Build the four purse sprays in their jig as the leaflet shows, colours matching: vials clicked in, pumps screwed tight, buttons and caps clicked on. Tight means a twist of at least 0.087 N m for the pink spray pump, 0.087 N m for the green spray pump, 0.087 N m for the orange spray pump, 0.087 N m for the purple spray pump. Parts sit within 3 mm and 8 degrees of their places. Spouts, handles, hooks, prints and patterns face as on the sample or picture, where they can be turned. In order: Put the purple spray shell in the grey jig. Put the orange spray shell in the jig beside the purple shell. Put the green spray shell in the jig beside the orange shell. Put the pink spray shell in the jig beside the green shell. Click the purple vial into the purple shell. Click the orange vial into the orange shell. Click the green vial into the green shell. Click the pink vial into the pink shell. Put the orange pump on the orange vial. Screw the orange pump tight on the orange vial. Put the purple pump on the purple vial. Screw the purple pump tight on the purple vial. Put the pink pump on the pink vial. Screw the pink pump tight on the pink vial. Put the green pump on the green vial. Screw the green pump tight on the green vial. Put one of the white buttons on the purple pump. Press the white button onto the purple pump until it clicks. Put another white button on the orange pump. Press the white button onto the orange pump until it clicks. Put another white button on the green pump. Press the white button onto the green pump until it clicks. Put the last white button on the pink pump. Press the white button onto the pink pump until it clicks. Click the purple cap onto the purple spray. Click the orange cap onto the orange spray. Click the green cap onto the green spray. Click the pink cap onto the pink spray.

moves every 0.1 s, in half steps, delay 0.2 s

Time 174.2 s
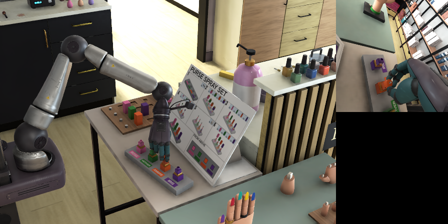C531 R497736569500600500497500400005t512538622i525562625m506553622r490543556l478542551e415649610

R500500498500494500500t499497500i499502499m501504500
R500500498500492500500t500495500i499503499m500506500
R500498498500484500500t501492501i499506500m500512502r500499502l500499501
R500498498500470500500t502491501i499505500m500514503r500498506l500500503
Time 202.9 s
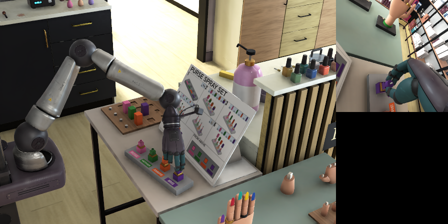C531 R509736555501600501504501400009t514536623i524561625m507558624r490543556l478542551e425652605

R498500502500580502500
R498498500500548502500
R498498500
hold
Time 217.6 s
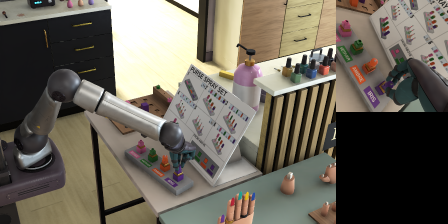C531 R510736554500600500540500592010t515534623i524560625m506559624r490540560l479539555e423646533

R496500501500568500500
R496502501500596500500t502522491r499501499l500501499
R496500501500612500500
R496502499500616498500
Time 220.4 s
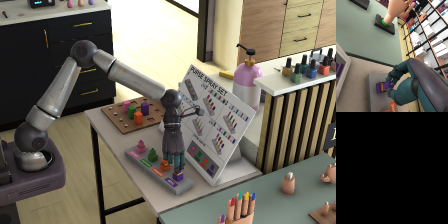C531 R509736555500600500510500400009t511535623i524558624m506560625r490543556l478542551e424652606

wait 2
Rt511522492i497489496
hold
R499500496
hold
Rt512522491i497488495m499488494
hold
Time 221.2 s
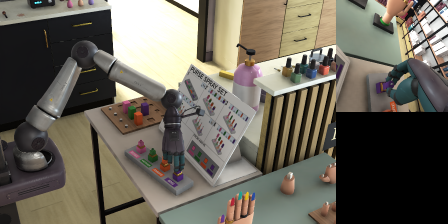C531 R509736555500600500508500400009t512535623i524559625m506560625r490543556l478542551e425653606

hold
R500500498500510500500
R500498498500520500500
R500498498500526500500
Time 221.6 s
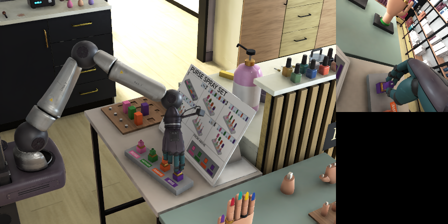C531 R509737555500600500508500400009t513535623i524558624m506559624r490543556l478542551e425653606

R498498498500526500500
R498498498500520500500
hold
hold
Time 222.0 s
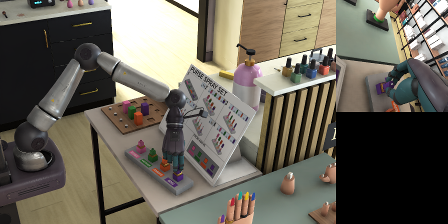C531 R509737555500600500496500400009t514535623i524558624m506559624r490543556l478542551e427655607

hold
hold
R498498498500496500500t506512496i498495498m500494497
R498498498500492500500t501500500i500500501m500499500
R498496498500490500500t500498500i500502500m500502500
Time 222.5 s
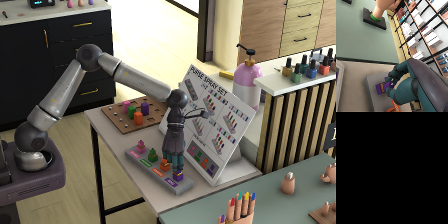C531 R509737555500600500492500400009t514534623i524557624m506559624r490543556l478542551e428656607

R498494498500490500500t501496500i500504500m500504500
R498478498500492500500t501493500i500509500m500507500r500499502l500499501
R498458502500492500500t502493500i500510500m500508500r500500504l501498505
R494432520500480500500t501495501i500506501m500504501r500499504l500499503
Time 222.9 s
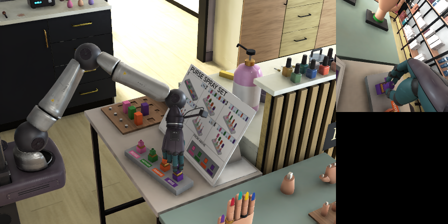C531 R509736554500600500497500400015t513531623i524560624m506562625r490543556l478542551e427655607

R487418546500462500500t501498501r500497504l501499505
R476430582500438500500r500497504l501499504
R467454609500420500500m501500500r500499505
R462480628500402500500l500499502
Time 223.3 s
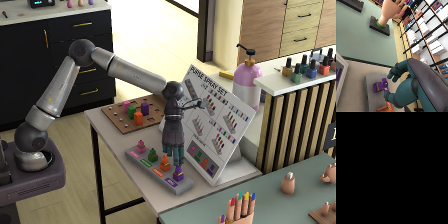C531 R509727557500600500508500400029t514525624i524569625m506569626r490541561l478540555e421650605

R460496637500388500500
R460504638502378500500l500500501
R459506639502370500500
R459506639502366500500
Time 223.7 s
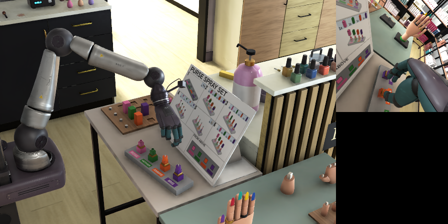C531 R503722577500600500556500417029t515525625i524568625m507569626r490540566l479539559e403638601

R459504639502366500500
R462502634502372498500
R464500626502382498500
R466500625502390498500
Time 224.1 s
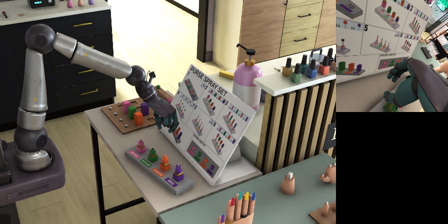C531 R496723600499600500598501478029t515525625i524568625m507569626r490540566l479539559e393631587

R465502629502396500500
R464502636502406500500
R464502638504418499500
R469504641504442501500
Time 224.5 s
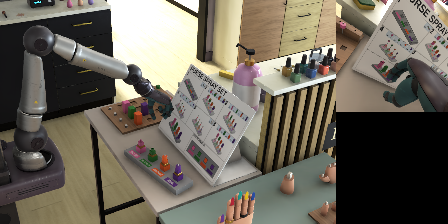C531 R490724622500600498591501542029t515525625i524568625m507569626r490540566l479539559e396629578

R475504642504466501500
R486506644
R496506644
R519506637
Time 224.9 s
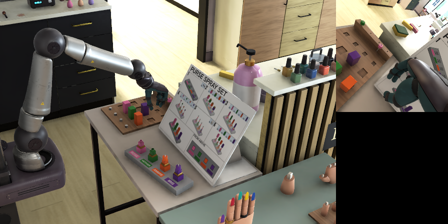C531 R486725645500600499569500573029t515525625i524568625m507569626r490540566l479539559e403632580

R544506630
R566510615
R577518601
R568530574
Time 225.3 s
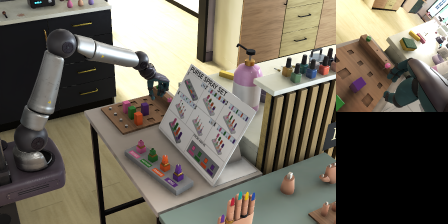C531 R488726668500600500567500574029t515525625i524568625m507569626r490540566l479539559e410638593

R546538548
R525532524
hold
hold
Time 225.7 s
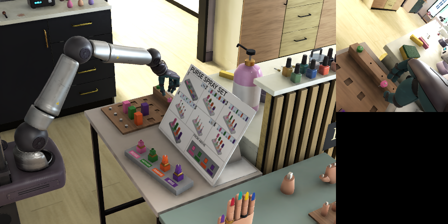C531 R499730683500600500567501574029t515525625i524568625m507569626r490540566l479539559e420648605

hold
hold
hold
R500498498
R502496498
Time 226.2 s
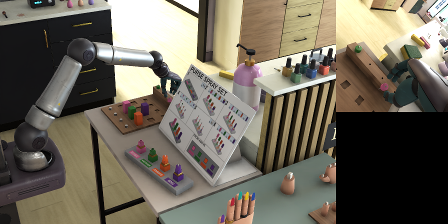C531 R500733684500600500567500574029t515525625i524568625m507569626r490540566l479539559e421650606

hold
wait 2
R499512496
R497528496
R497538496
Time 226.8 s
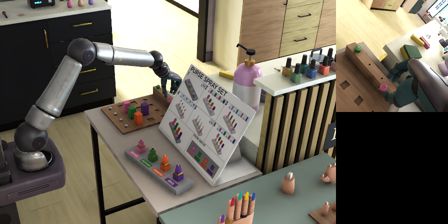C531 R501732684500600500567500574029t515525625i524568625m507569626r490540566l479539559e422650606

R498538498
R500526498
hold
hold
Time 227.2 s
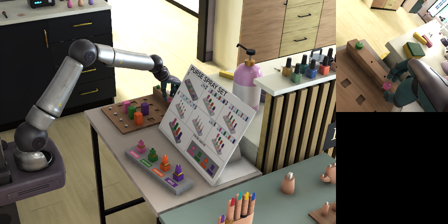C531 R500738684500600500567500574029t515525625i524568625m507569626r490540566l479539559e423652607

hold
hold
Rt500506500i500495500m500494500
hold
Rt500506500i500495500m500494500
